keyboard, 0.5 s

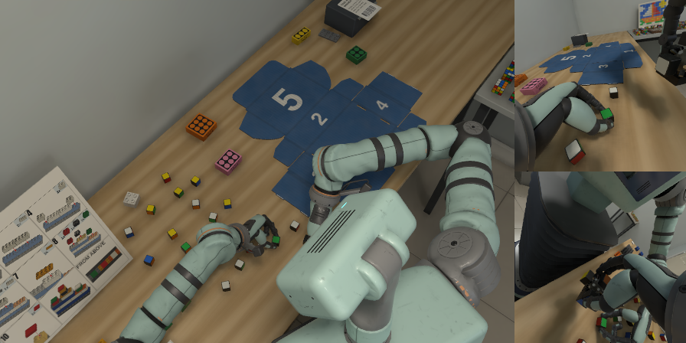R 124 1088 505, 0 100 0, -40 0 -92, 50, tips 13 11 104, 21 73 105, 6 73 105. L 31 1168 550, 56 82 -10, -19 0 -98, 7, tips 13 -24 105, 13 -51 106, 6 -36 62. Base. Camera 1185, -1 84 54, 100 1 0

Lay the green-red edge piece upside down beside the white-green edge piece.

R> x15 L> a8 r34 s20 i13 e17 j8 x7 thumb 0 -5 -2 index 1 4 -2 middle 0 0 -3
